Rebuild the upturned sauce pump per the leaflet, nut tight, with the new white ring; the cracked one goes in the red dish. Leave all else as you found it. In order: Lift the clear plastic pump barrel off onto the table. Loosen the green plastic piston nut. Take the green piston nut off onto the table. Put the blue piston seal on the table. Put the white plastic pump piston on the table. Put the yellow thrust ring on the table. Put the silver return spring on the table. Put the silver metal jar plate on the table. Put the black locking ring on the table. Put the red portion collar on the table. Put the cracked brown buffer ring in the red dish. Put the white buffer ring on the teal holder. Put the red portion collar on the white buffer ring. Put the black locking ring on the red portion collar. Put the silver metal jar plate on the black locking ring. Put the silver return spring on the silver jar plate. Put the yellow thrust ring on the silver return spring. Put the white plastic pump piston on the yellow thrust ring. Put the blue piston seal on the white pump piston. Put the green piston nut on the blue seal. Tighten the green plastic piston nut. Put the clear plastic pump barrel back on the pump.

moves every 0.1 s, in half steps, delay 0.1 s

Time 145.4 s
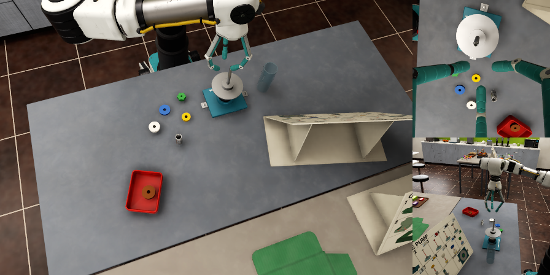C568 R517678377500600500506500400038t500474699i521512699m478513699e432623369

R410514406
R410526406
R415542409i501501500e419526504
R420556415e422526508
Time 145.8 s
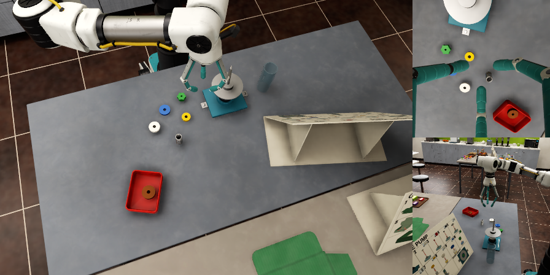C568 R502681361500600501506501400041t500473700i523513700m477514700e417627368

R428574425e430532508
R438590436e444544506
R450608448e452550506
R462616460e466556504
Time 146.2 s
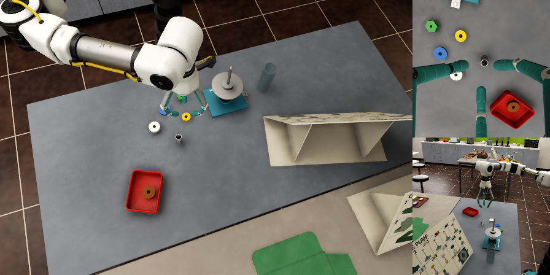C568 R489694348500600501506501400041t500473700i523514700m477514700e405632369

R475622474e476554504
R483624487
R493608495
R498586500
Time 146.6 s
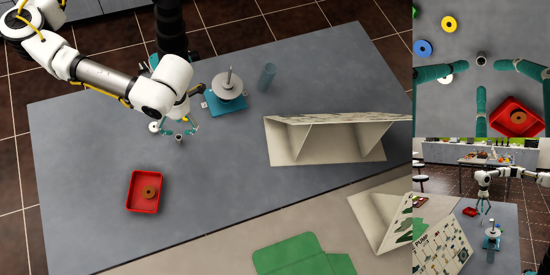C568 R485716342500600501506501400041t500473700i523514700m477514700e401641370

R500550502
hold
hold
hold
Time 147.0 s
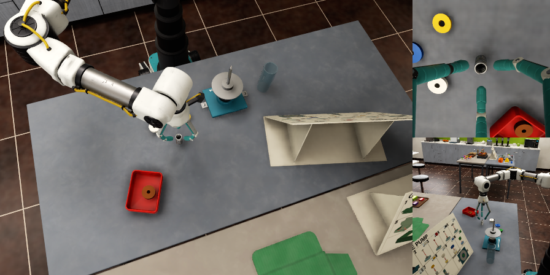C568 R485725342500600501506501400041t500473700i523514700m477514700e401646370

hold
R501518504
R503536506
R501544506
R503536504t500504500i497499500m503498500
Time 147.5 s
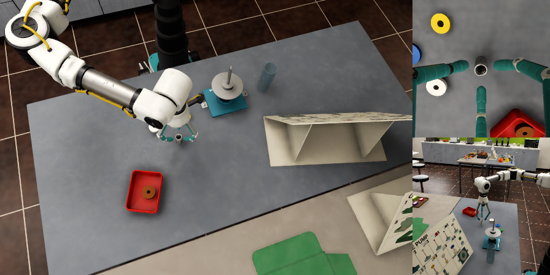C568 R485727342500600500506500400041t500473700i523514700m477514700e401647370

R501522504t500506500i496497500m505497500
R501512504t500506500i496497500m505497500
Rt500506500i496497500m505497500
Rt500506500i495498500m505497500
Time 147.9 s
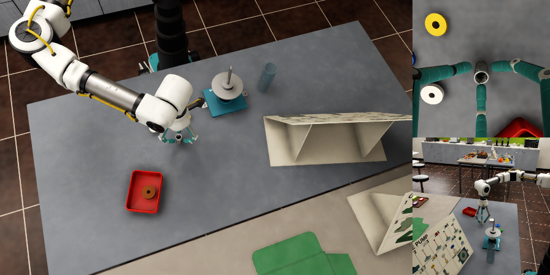C568 R485733343500600501505501400031t500479700i520511700m481511700e401650370

Rt500506500i495498500m505497500
Rt500506500i495498500m505497500
Rt500502499i496497500m501499499
Rt500505498i496497498m505497498
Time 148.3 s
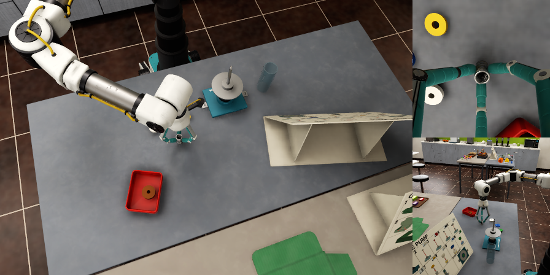C568 R485733343500600500505500400020t500485700i515509700m486508700e401650370

Rt500510496i490494496m512493495
Rt500511496i488493495m515491495
hold
Rm513492495
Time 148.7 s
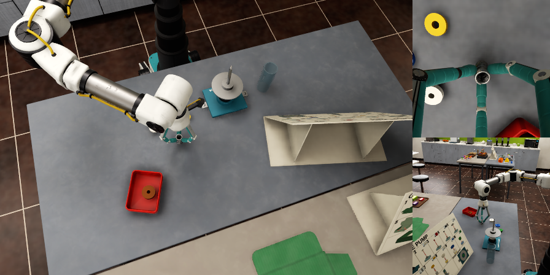C568 R485733343500600500505500400017t500487699i514509699m487508700e401650370

Ri487493495
hold
hold
R502474502
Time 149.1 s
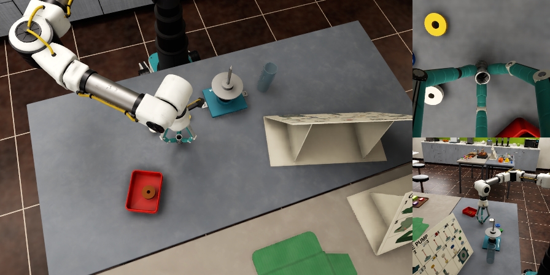C568 R485733343500600500505500400017t500487699i514509699m487508700e401650370

R502446502
R502410502
R501388504
R501372506
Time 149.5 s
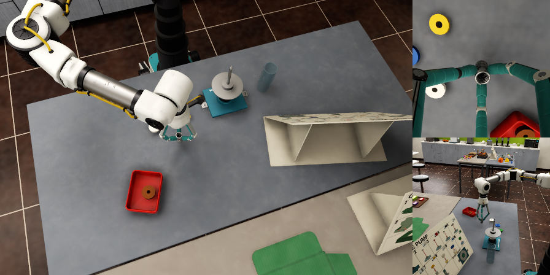C568 R485726342500600500506500400017t500487699i514509699m487508700e401647370

R503368508
R511368514e510446498
R518370521e514440500
R530376533e526446497
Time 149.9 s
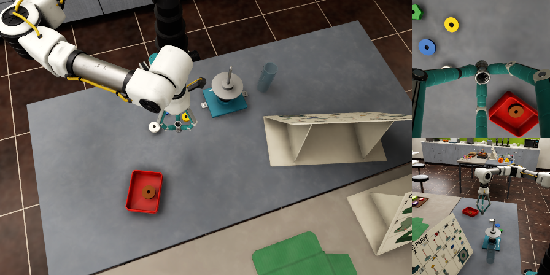C568 R485704343500600500505500400017t500487699i514509699m487508700e401638370

R540382544e536450496
R551394558e546456496
R560406567e552458497
R571420579e562460497
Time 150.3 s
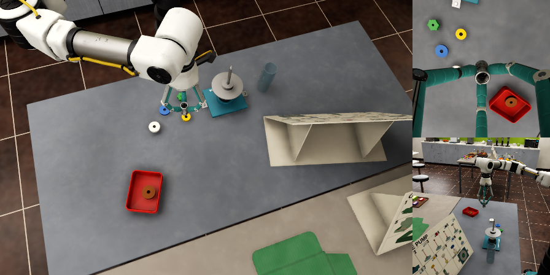C568 R491684349500600500505500400017t500487699i514509699m487508700e407629370

R579442590e565452501
R585460593e570450504
R588472596e572456506
R588484598
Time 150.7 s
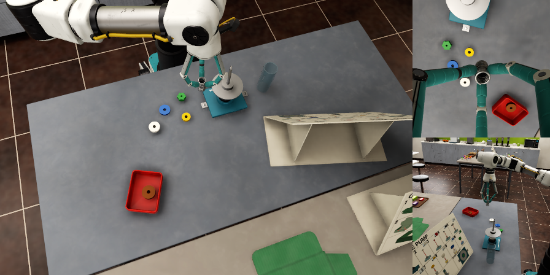C568 R504673363500600500506500400017t500487699i514509699m487508700e418620370

R588494596t500509498m514491494
R581506589
R568516575
R544530553
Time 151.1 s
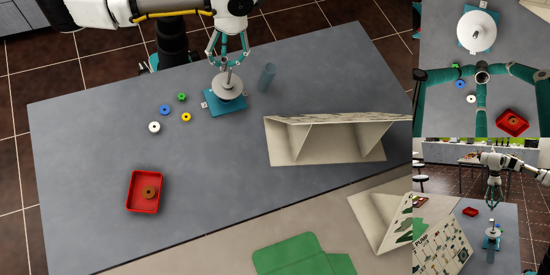C568 R521672381499600500505500400017t500486700i514508699m487508700e436616371

R526540532
R511532514
hold
R501504504
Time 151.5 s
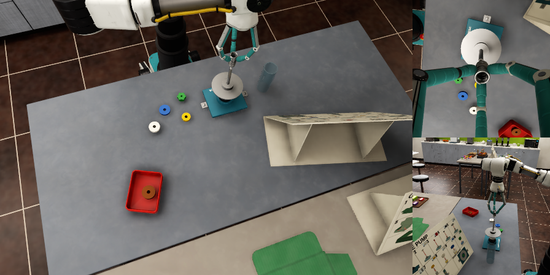C568 R525678386499600500505500400017t500486700i514508699m487508700e439618371

hold
hold
hold
R501508504
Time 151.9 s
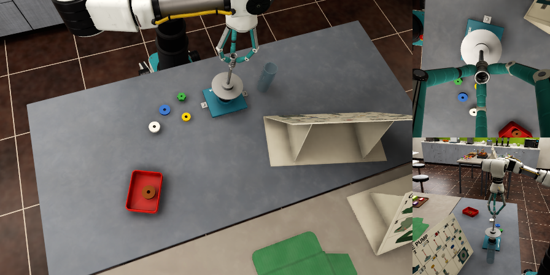C568 R525678386500600500505500400017t500486700i514508699m487508700e439619371

R501520504
R501532504
R501538504
R501548504
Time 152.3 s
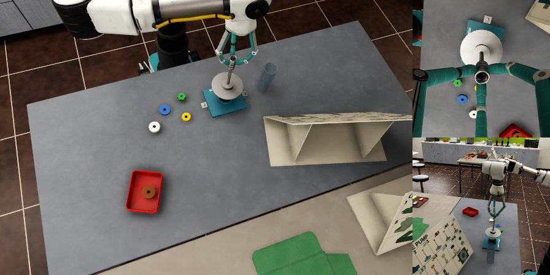C568 R525682386500600500506500400017t500486700i514508699m487508700e439620370

R501562504
R500580502m513492495
R500592502e495544493
R500580502
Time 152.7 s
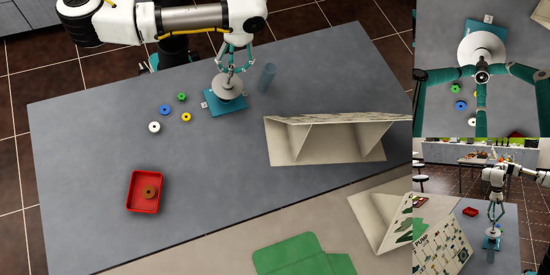C568 R525694386500600500506500400017t500486700i514508699m487508700e439626369

R501556504t500507498i490495497m510494497
R501530504t500502499i497498499m503498499
R501514504t500499500i501500500m499500500
Rt500499500i501501500m499500500
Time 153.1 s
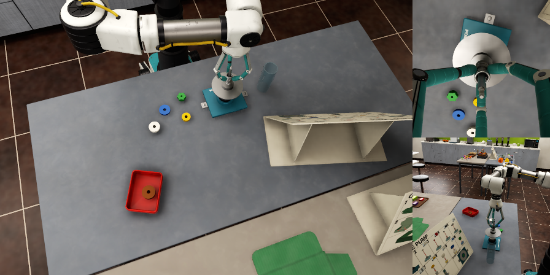C568 R525704386500600500505500400019t500485700i514509699m486508700e438631369

Rt500498500i502501500m499501500
Rt500498500i502501500m498501500
Rt500494500i505502500m496503500
Rt500490500i508505500m492505500
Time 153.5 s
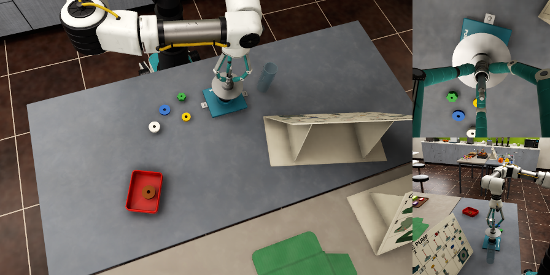C568 R525704386500600500505500400024t500483700i517510700m484509700e438631368

Ri506503500
hold
hold
R500474502
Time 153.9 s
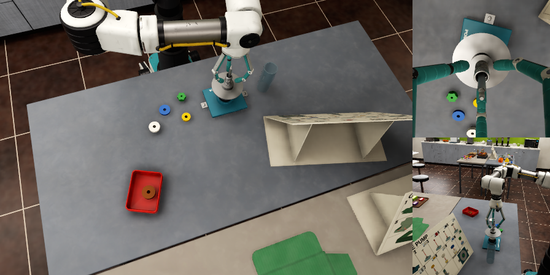C568 R525704386500600500506500400041t500473700i523513700m477514700e438631368

R500448502m500500499
R502412502
R500392502t500498500i501501500m498501500
R494386499t500495500i504502500m496502500
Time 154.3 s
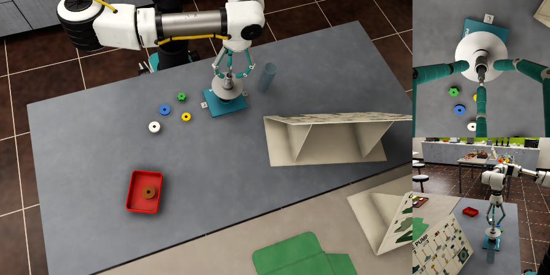C568 R525695386500600500506500400041t500473700i524513700m477514699e438628369

R483398493
R456428479
R431458463
R406488450e400500495
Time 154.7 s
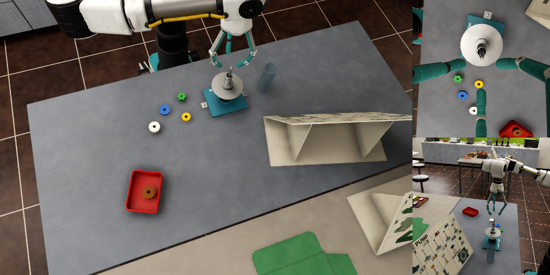C568 R521679384500600500506500400050t500468700i527515700m473516699e435620370

R395506443
R395528443
R404554448
R421580457
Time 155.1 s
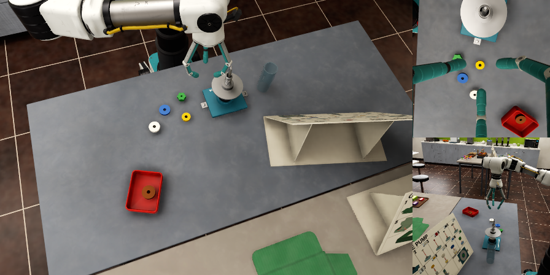C568 R503681374500600500506500400050t500468700i527515700m473516699e418621369

R437600466
R453612478
R467620484
R480626489e474552503
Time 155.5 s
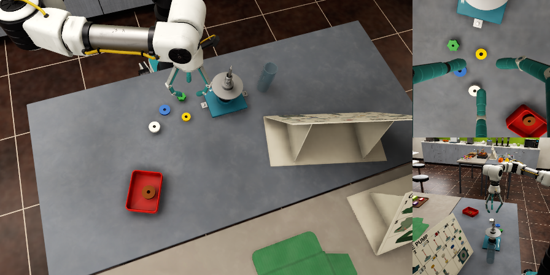C568 R492698368500600501506501400050t500468700i527515700m473516699e405630370

R487628496
R494628499
R496624503
R500606502
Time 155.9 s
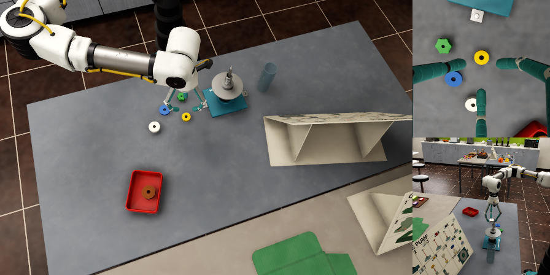C568 R490721366500600501505501400050t500468700i527515700m473516699e402640370

R501582504
R501548504
hold
R500504502
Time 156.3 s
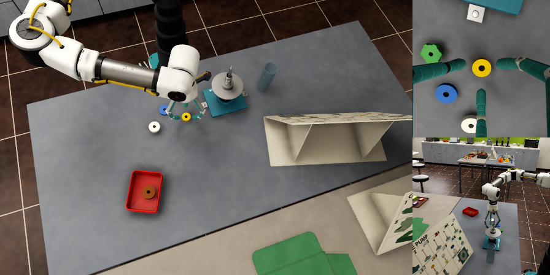C568 R490734366500600501506501400050t500468700i527515700m473516699e402647370

hold
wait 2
R500512502
R500528502
R500534502
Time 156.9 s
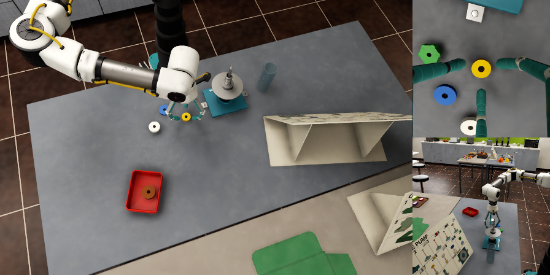C568 R490736366500600500505500400050t500468700i527515700m473516699e402648370

R502528502t500504500i497499500m502499500
R500518502t500509500i492496500m507496500
Rt500513500i489494500m510494500
R501502504t500513500i489494500m510494500
